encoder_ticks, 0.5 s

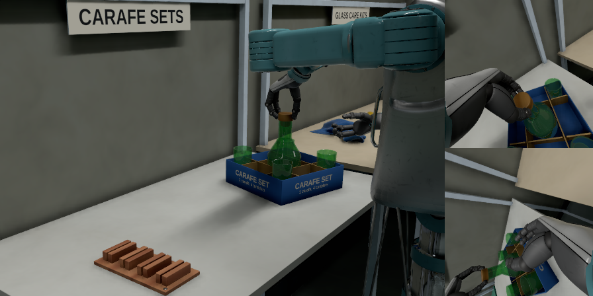R joints -21 80 -22 105 45 26 148, 411 -341 169, 50 85 18, 66 -24 -71, 44, tips 15 17 124, 21 76 125, 4 77 125. L joints 88 -2 -93 85 46 -76 98, 492 -132 218, 1 -22 -98, -100 0 -1, 35, tips 15 -21 124, 21 -71 125, 3 -71 125. Torso joints 380. Base. Camera -238 1151 506, 58 -77 -26, -80 -60 1
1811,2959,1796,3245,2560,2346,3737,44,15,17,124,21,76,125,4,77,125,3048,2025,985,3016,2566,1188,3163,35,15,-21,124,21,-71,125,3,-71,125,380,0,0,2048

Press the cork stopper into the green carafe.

1811,2958,1796,3245,2560,2346,3737,44,15,17,124,21,75,125,4,77,125,3047,2025,985,3016,2567,1189,3163,51,15,-10,124,21,-81,126,4,-81,125,380,0,0,2048
